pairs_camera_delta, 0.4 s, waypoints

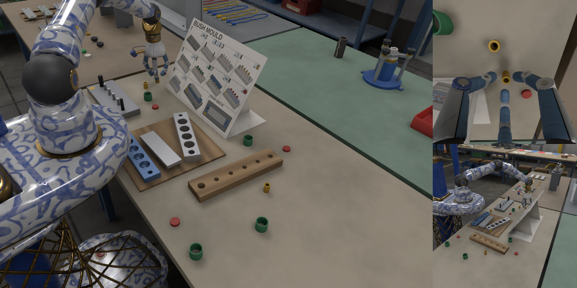R -251 -295 1370, -3 76 65, -9 -65 75, 33, tips 0 -25 147, 21 12 147, -21 12 147. Base. Camera 707, 3 -76 -64

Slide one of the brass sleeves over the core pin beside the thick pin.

position x=-1 y=+11 z=+9 rotation rx=+0.1 ry=+0.2 rz=+0.0 grip=+1 thumb thumb_x=+0 thumb_y=+1 thumb_z=-1 index index_x=+0 index_y=+0 index_z=+0 middle middle_x=+0 middle_y=+0 middle_z=+0 | base forward=+0 left=+0 turn_left=+0.0
